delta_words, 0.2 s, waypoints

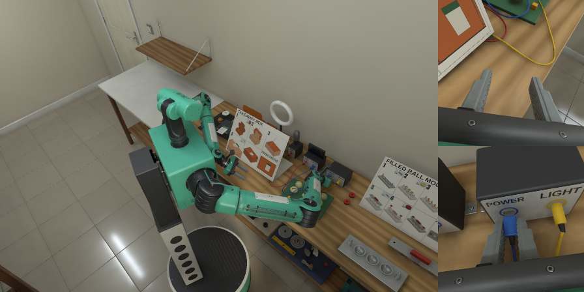R 454 1383 1087, 56 64 53, 68 0 -73, 16. L -15 1341 1126, 77 57 -28, -34 0 -94, 49. Base. Camera 2247, -9 69 72, 99 12 0

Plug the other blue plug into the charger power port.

R right 5 down 1 away 4 tipaway 0 close 16 L right 0 B500500500
